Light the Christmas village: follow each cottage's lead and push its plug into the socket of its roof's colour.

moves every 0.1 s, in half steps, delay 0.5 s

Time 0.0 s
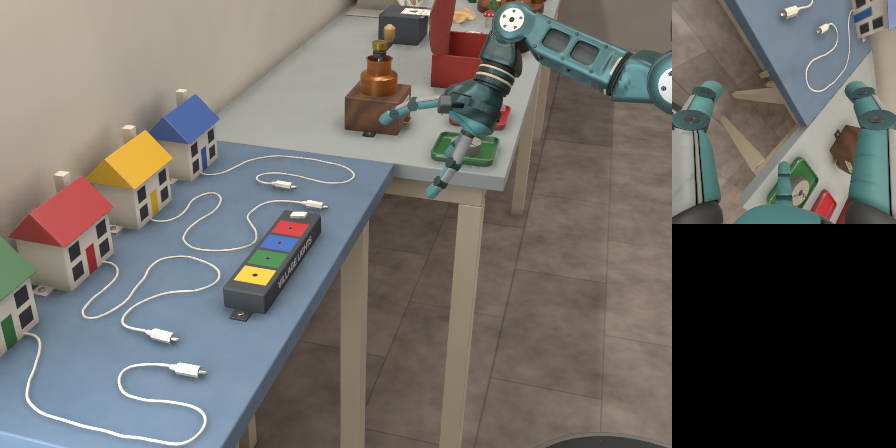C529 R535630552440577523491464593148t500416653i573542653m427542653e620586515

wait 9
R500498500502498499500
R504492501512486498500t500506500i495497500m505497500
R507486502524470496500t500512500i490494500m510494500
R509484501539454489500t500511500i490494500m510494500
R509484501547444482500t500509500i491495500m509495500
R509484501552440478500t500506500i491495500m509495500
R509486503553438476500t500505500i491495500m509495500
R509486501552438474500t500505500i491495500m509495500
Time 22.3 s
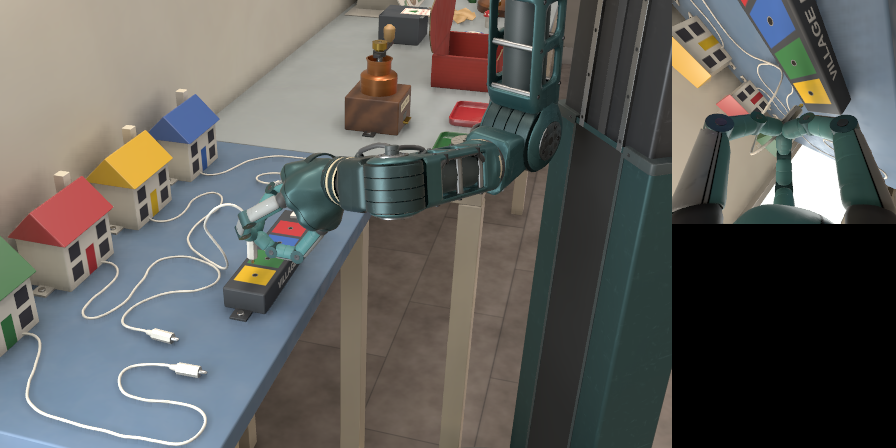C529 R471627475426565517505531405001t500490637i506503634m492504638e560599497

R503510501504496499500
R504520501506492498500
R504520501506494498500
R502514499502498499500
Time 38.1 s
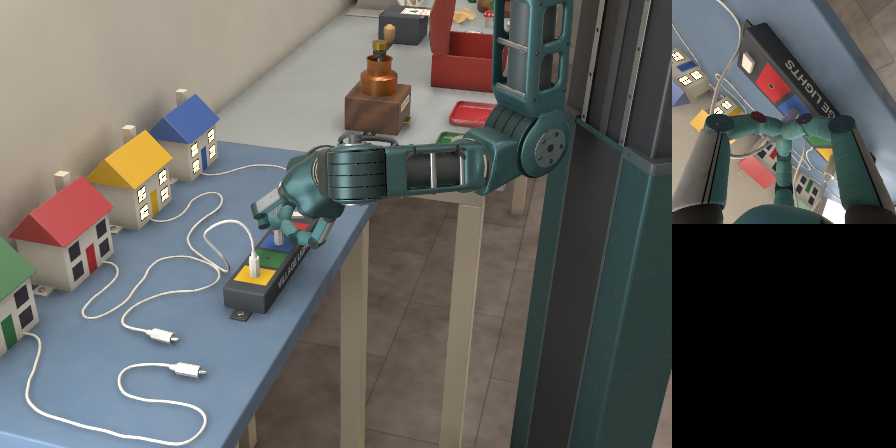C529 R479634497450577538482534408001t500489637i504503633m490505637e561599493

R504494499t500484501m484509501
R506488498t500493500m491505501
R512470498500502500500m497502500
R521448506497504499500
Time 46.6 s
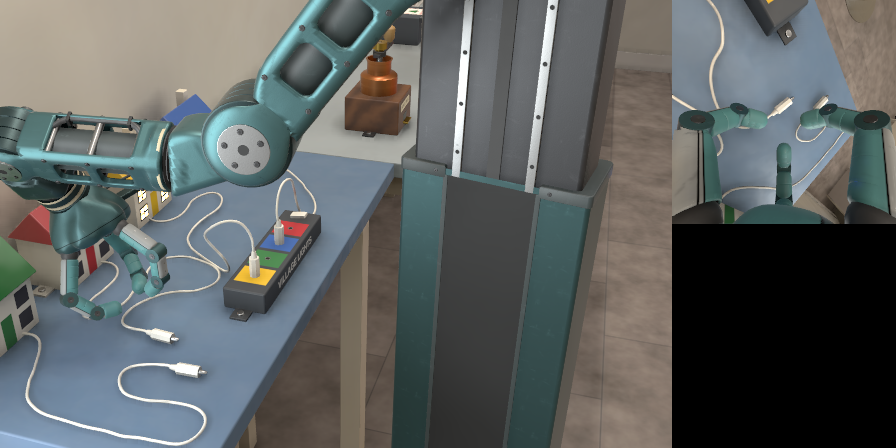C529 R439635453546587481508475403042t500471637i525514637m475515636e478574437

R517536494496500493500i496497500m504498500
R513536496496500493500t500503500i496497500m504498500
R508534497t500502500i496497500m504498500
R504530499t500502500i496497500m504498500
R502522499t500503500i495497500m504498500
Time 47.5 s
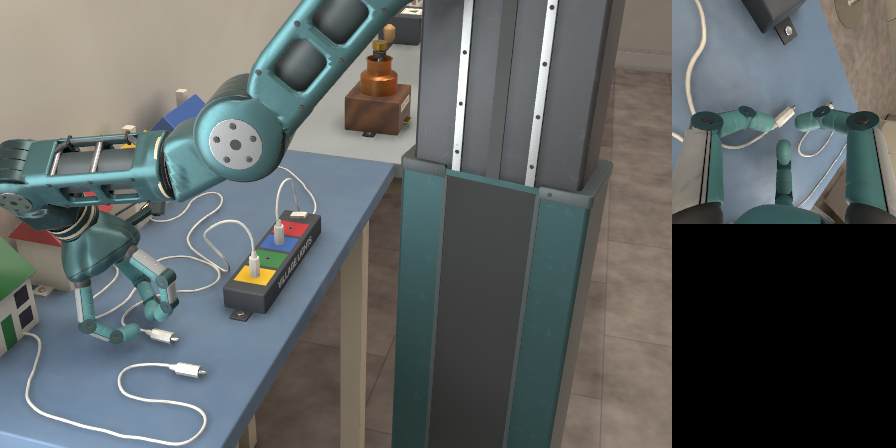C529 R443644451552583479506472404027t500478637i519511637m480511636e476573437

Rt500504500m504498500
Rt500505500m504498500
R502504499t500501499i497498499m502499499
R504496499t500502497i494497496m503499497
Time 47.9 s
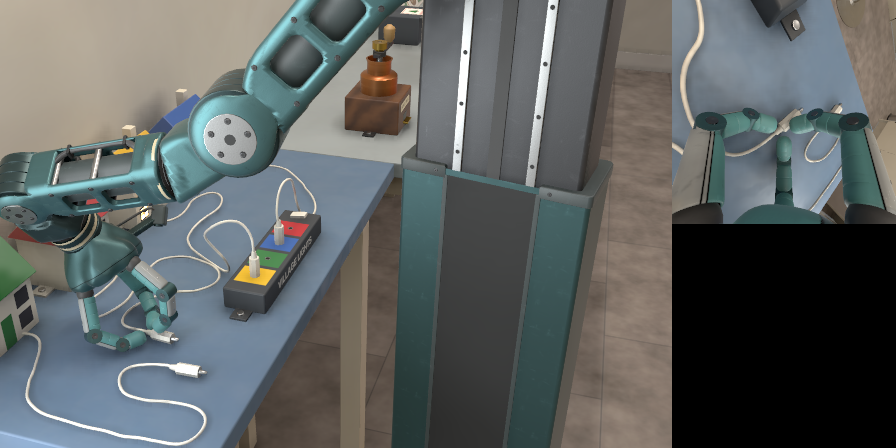C529 R443647451551583479506472404017t500483637i513508637m485509636e475572438

R504488499i494497497
R502474499501500502500t500503498m503498498
R500464500501500504500i497498499m504498498
R502456499504500507500t500503499i497498499
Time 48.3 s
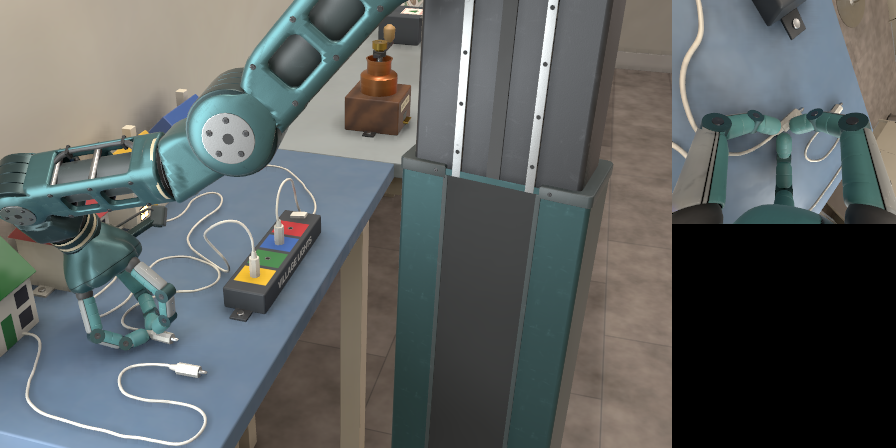C529 R442648451552583479506472404011t500487637i514508637m489506636e475571438

R500454500505500509500m504497497
R502470499502500506500t500504498i498499499m505497497
Rt500505497i497498498m507496495
R500498500500500500500t500506497i496498498m508496495
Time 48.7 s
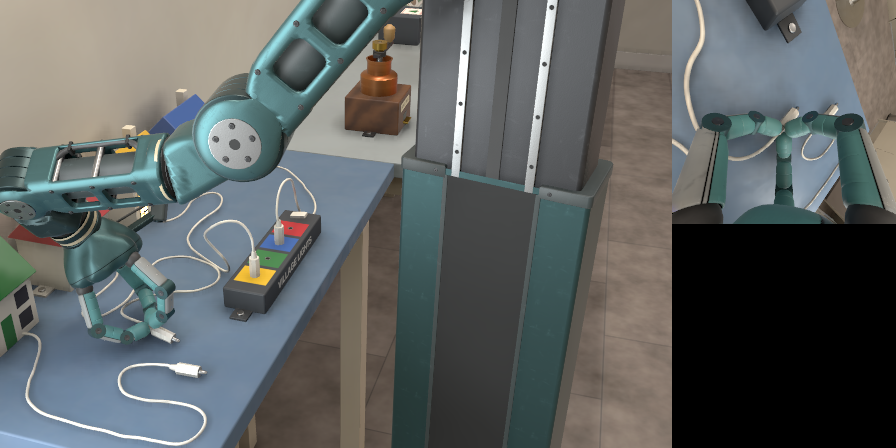C529 R443645451551583479506472404005t500488635i509505634m490506635e477573437

R498500501
Ri496498497m508495494
R500496500501498502500t500507496i495497497m509495494
R503474501505494509500
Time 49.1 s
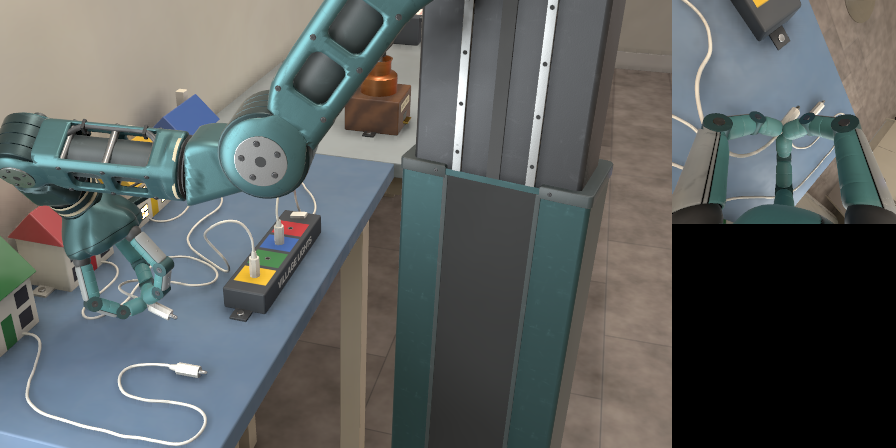C529 R443636451546587481507475403003t500489635i506504633m491505635e483577436

R508450504511492515500
R511430507520492527500t500508495i494497496m510494493
R515420512525494536500t500509494i493496495m511493491
R525420525526500540500t500510493i492495494m513493490
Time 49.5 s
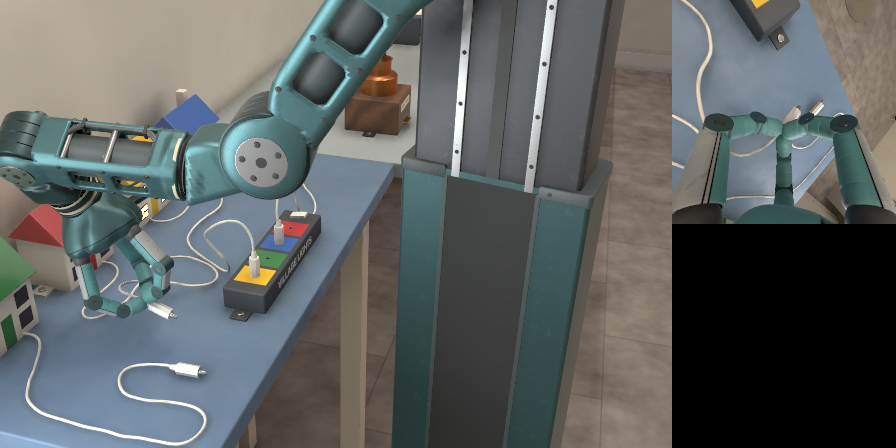C529 R443636451546587481507475403002t500490636i506503633m491505636e483577436

R537428540527506542500i491495493m513492489
R547448558525514542500
R556470572520520542500
R560488579520524540500
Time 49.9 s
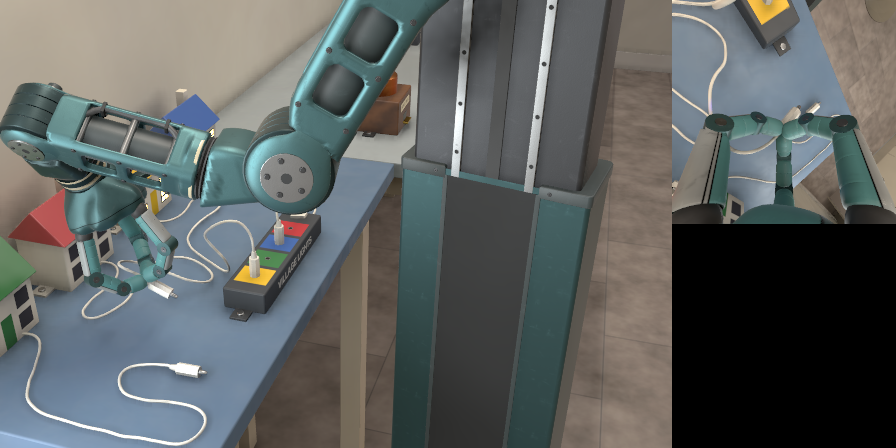C529 R443627453535593491515485402001t500490636i505503634m491505636e490581434

R561498581520524540500
R560502579522526539500
R560502579521528537500
R561502581521530537500
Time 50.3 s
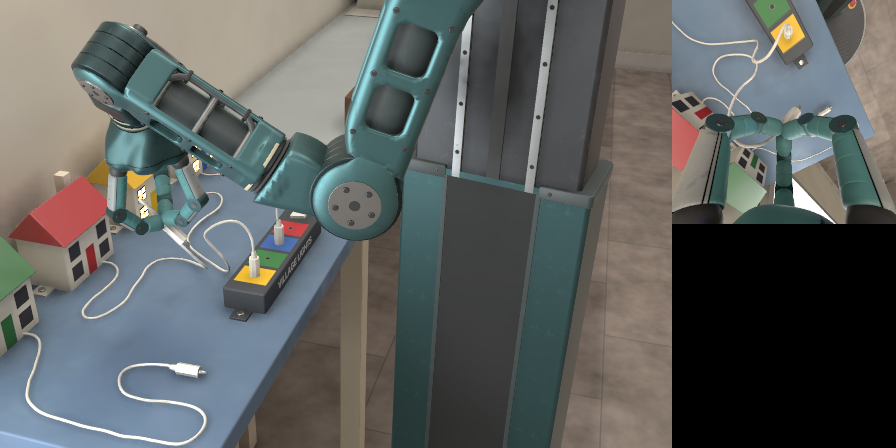C529 R450612461505599509512508401001t500490637i505503634m491505637e507587432

R562506585521532537500
R562522585520534533500
R558542580520534529500
R543562559516528522500
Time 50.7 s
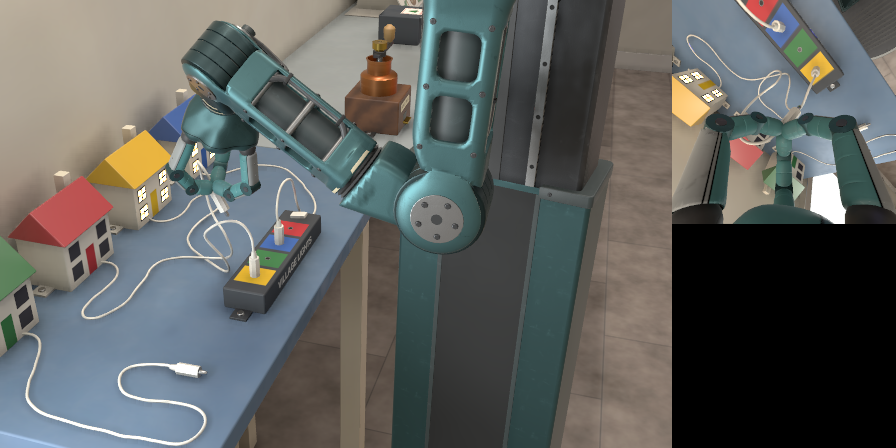C529 R462610479478594525489523403001t500490637i505503634m491505637e529590429

R525572538511522513500
R513562521506516504500
R506544511502510499500
R501524504499504498500t500509494i493496495m512493491
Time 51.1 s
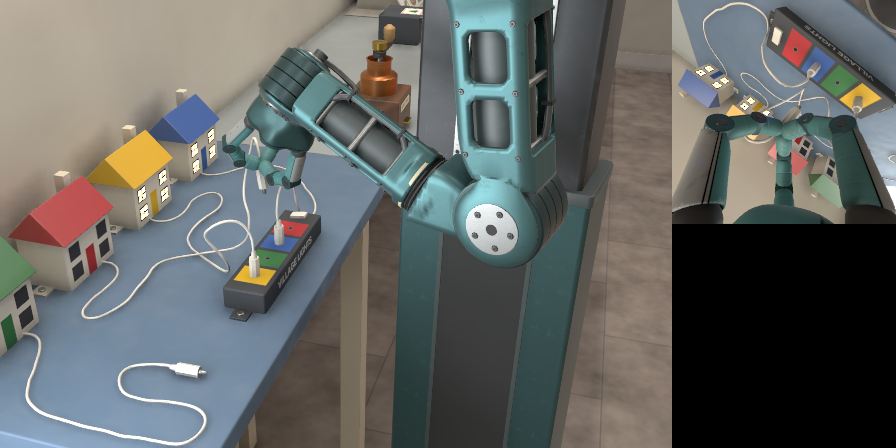C529 R475612498462581544460529413001t500490637i505503634m491505637e542588420

Rt500508495i495497496m510494493
hold
R500500500i494497496
hold
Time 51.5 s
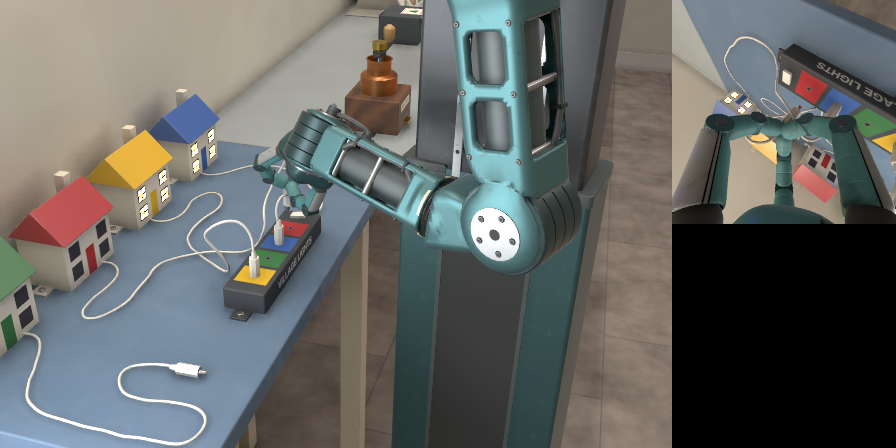C529 R482625507462572557443530424001t500490637i505503634m491505637e542587416

hold
R500508500504498499500
R500514500506496498500
R502516499504496499500
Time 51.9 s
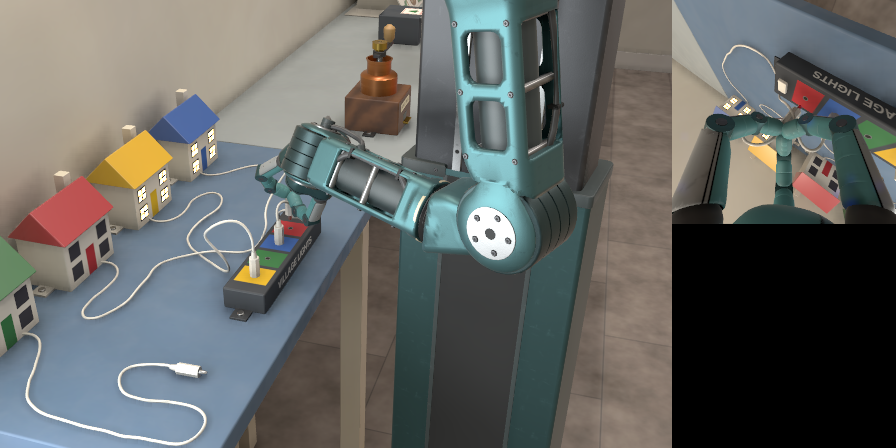C529 R482628508463573558442530425001t500490637i505503634m491505637e542587417

R502512499
R501512497
R500512500
R498516501
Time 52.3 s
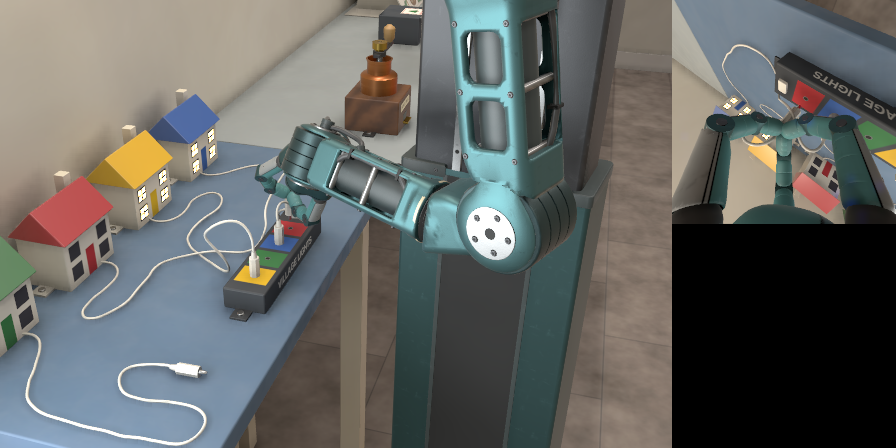C529 R482629508463572558442531425001t500490637i505503634m491505637e542587417

R499520503t500509494i493496495m511494491
R501524502t500510493i492496494m512493490
R501526502i491495493m514492489
R499520503t500511492
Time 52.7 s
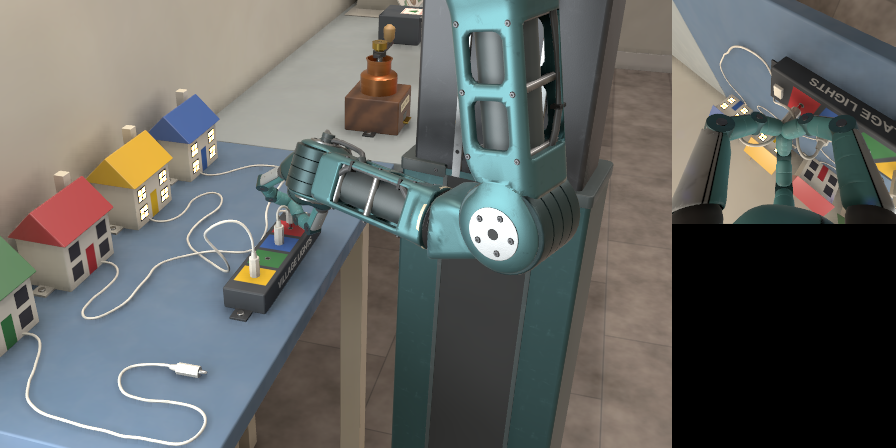C529 R482631508462571559444533424001t500490637i505503634m491505637e542587416

hold
hold
hold
hold
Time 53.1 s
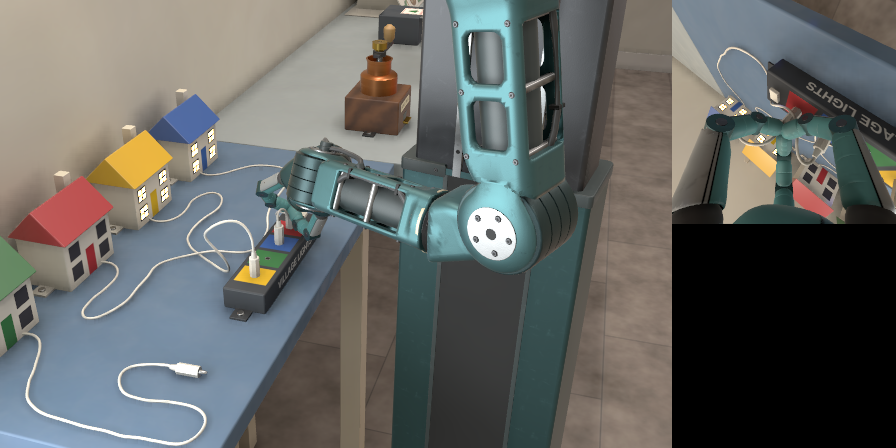C529 R482634508462571559444533424001t500490637i505503634m491505637e542587417

R500512500t500508494i493496495m512493490
R500506500t500498498i504502500m501500496
Rt500485500i516509503m488507499
R501502502t500481502i520512504m484509501
R502496499t500484502i521512504m484509501
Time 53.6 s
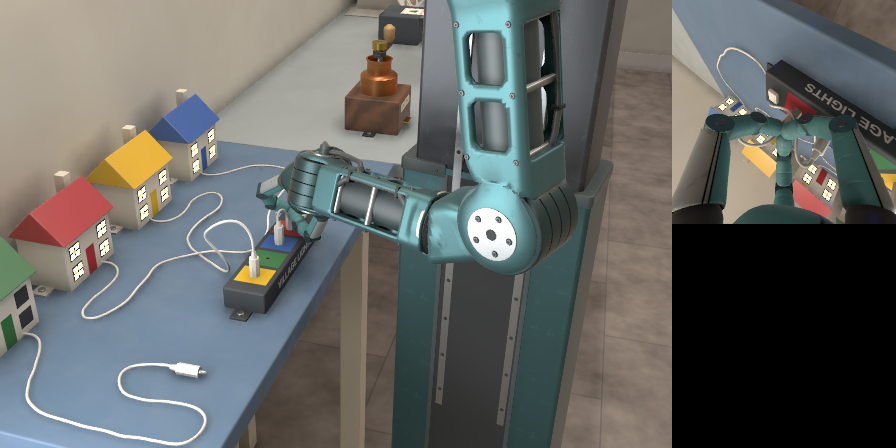C529 R482634508462570560443533425001t500490636i505503633m491505637e541587417

R504490494t500493500i513508502m492505500
R511474482500494500500i510506502m497502500
R512448473500486500500i504502501
R507422464497474492500i499499501
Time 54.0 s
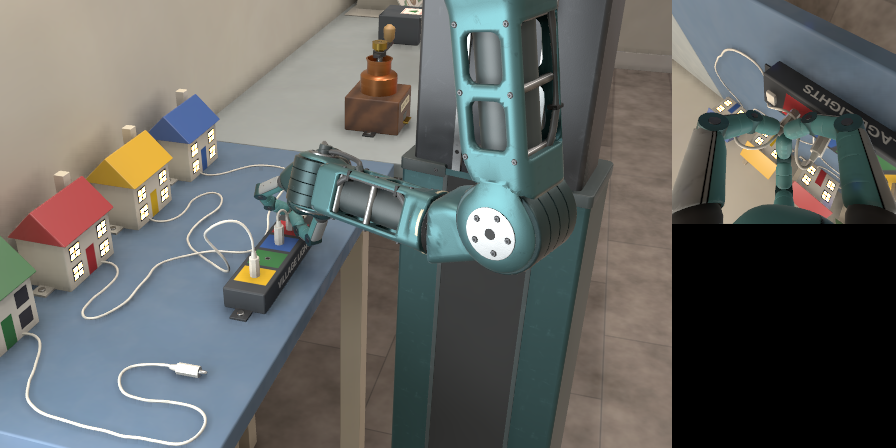C529 R482635508463572559444533424016t500481636i512507633m486508635e542587417

R494410451495464485500i497498500
R473432433492460477500
R455464416490460472500
R448486408491460467500
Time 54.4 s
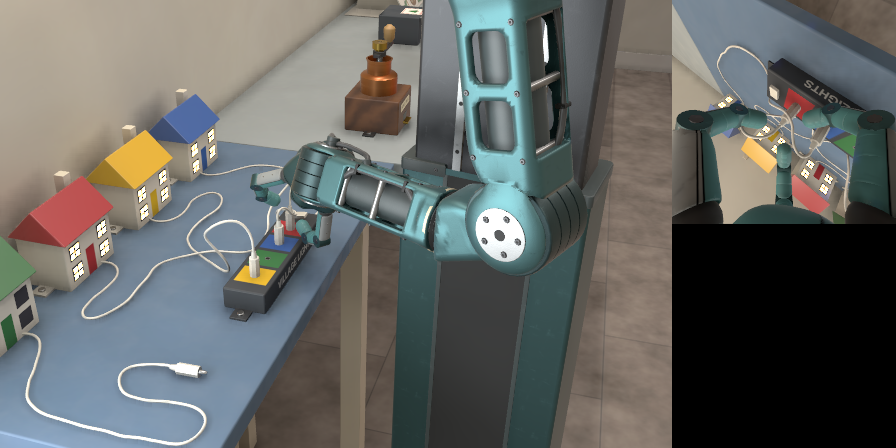C529 R483630506461572558446533422045t500470637i528516636m474515636e543587415

R446496408490462465500
R447500410492466463500
R447502410491468461500
R447502410490470459500
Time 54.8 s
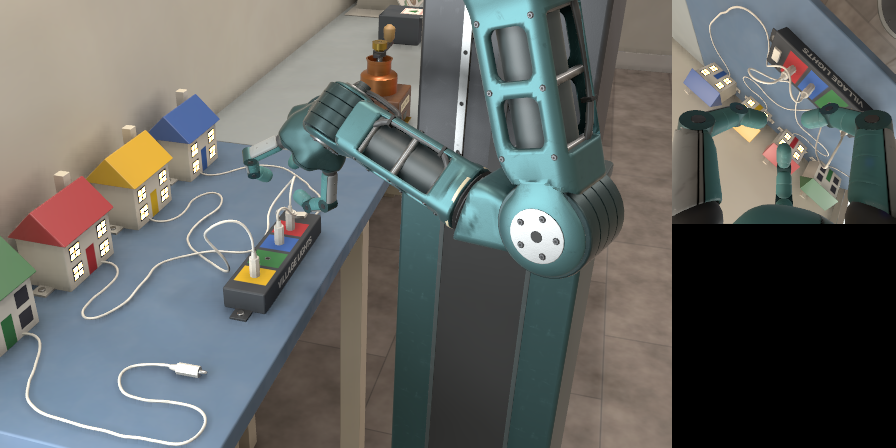C529 R480615493458579544472534410043t500470637i526515637m474515636e550584410

R447502410492472456500
R446502408491474454500
R446504408489478453500
R451518415484486453500
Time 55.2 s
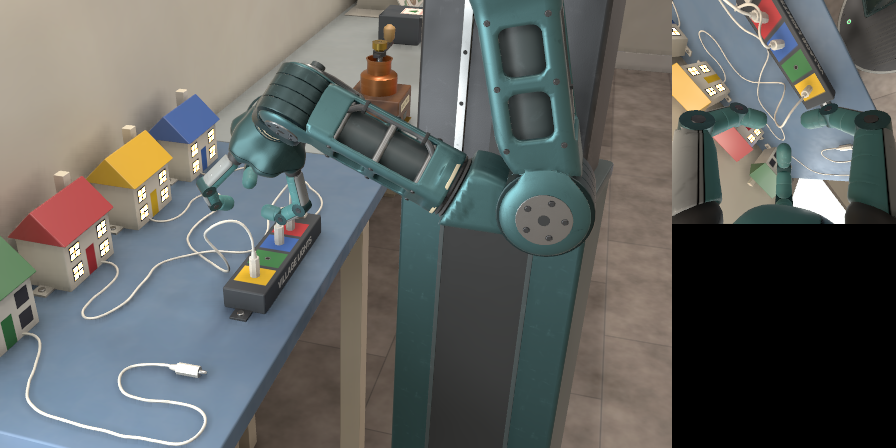C529 R469614473471591529506532405043t500470637i526515637m474515636e550586423

R454534427482494453500
R465552446480502454500
R476562466477508457500
R485562482478512465500
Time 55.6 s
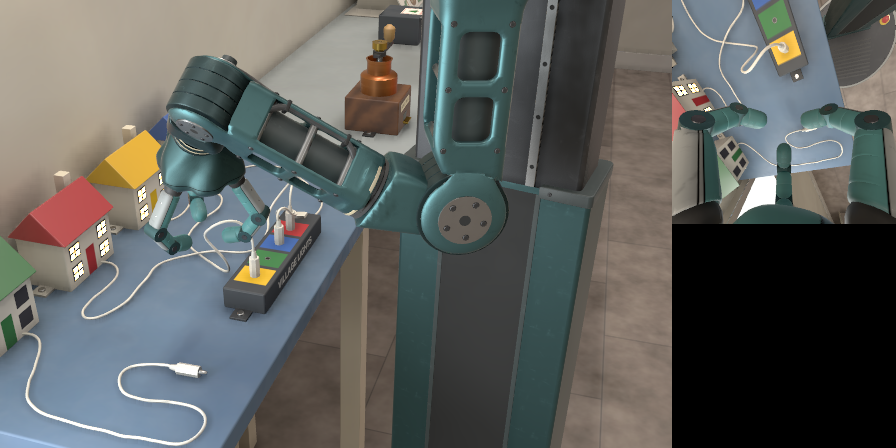C529 R459614453497598519534519408043t500470637i525515637m474515636e529590430

R493556492483516474500
R496546495488516483500
R497534497492512490500
R497518499496506495500
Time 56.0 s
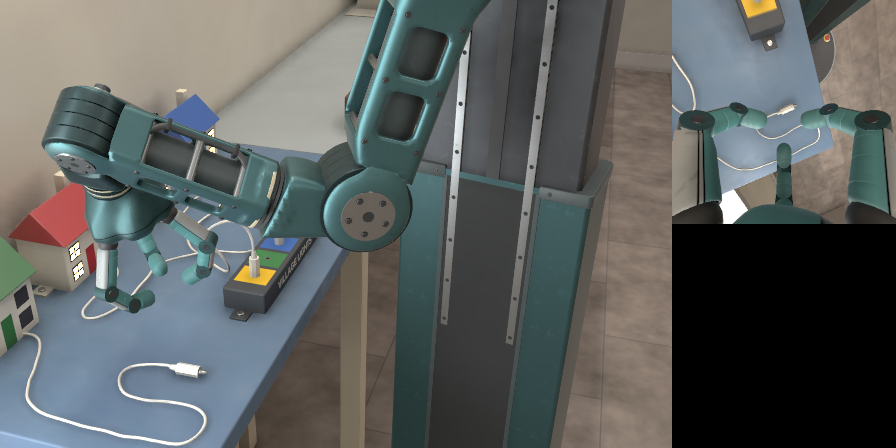C529 R451623438532595506539493408043t500470637i525515637m474515636e505587427

hold
hold
R502500499501500502500
hold
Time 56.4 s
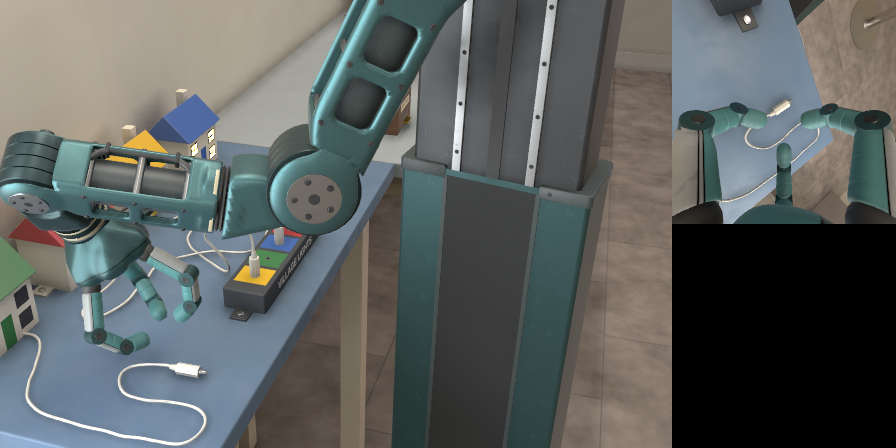C529 R450634436549587491526476407043t500470637i525515637m474515636e493583428

R500500500
hold
hold
R506512500499496496500t500505500i496497500m504498500
